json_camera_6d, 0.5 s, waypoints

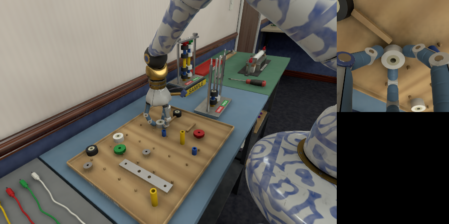R -31 38 736, 4 85 52, -41 49 -77, 34, tips 0 -25 147, 22 13 147, -21 12 147. Base. Camera 1220, -4 -85 -52
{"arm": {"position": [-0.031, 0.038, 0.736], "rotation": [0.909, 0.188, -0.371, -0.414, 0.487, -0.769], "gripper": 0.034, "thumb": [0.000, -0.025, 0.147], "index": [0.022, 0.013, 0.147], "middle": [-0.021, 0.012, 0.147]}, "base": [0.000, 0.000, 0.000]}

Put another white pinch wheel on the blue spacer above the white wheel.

{"arm": {"position": [-0.031, 0.038, 0.736], "rotation": [0.909, 0.188, -0.371, -0.414, 0.487, -0.769], "gripper": 0.016, "thumb": [0.000, -0.015, 0.143], "index": [0.010, 0.005, 0.142], "middle": [-0.009, 0.005, 0.142]}, "base": [0.000, 0.000, 0.000]}
